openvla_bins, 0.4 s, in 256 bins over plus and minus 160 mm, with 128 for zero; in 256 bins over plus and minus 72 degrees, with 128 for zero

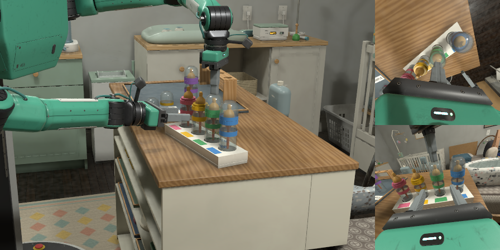R -22 -31 1478, 88 1 48, 46 27 -85, 64. L 80 -103 1510, -2 95 30, -36 28 -89, 0. Base. Camera 1385, 1 -95 -30

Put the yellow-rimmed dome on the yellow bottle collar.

127 128 128 128 128 128 148 128 126 128 128 128 128 1 128 128 128
